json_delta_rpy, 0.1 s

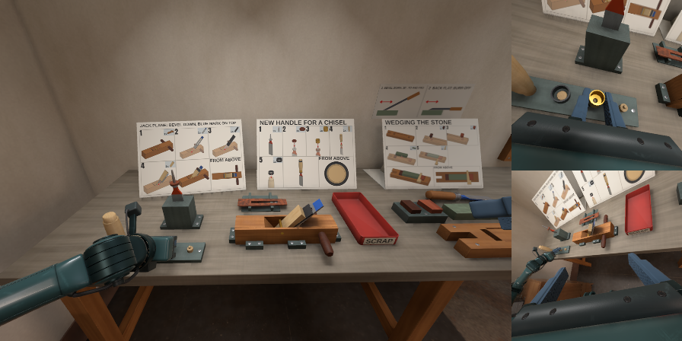R 260 -392 274, 70 37 -61, 11 -90 -43, 110. L 553 128 44, 76 -16 -63, -20 -98 1, 25. Base. Camera 119 -20 452, 87 -19 -45, -22 -98 0

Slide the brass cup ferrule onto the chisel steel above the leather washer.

{"left": {"position": {"x": 0.9, "y": -0.3, "z": 13.0}, "grip": 0.20}}
